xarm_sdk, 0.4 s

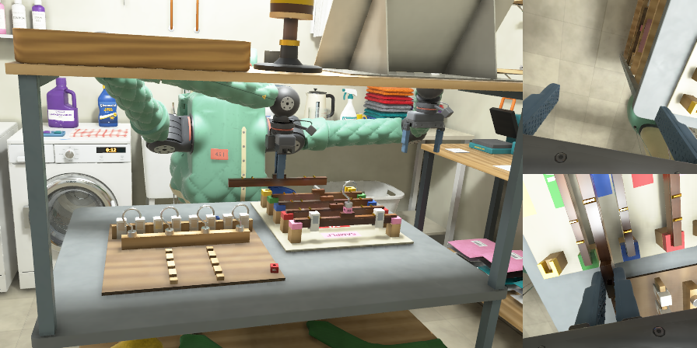R 579 61 150, 0 -1 -100, 100 0 0, 11. L 516 565 208, 0 0 -100, 0 -100 0, 110. Base. Camera 1830 -344 500, -93 26 -26, 26 97 5
right.set_servo_cartesian([579.5, 61.1, 150.0, 179.9, 0.4, 90.0])
right.set_gripper_position(88)
left.set_servo_cartesian([515.9, 565.2, 207.9, -180.0, 0.1, 0.0])
left.set_gripper_position(850)
base.move(0.0, 0.0, 0.0)

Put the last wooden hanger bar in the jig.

right.set_servo_cartesian([520.3, 139.9, 140.1, 180.0, 0.2, 90.0])
right.set_gripper_position(0)
left.set_servo_cartesian([515.7, 565.1, 207.8, -180.0, 0.1, 0.0])
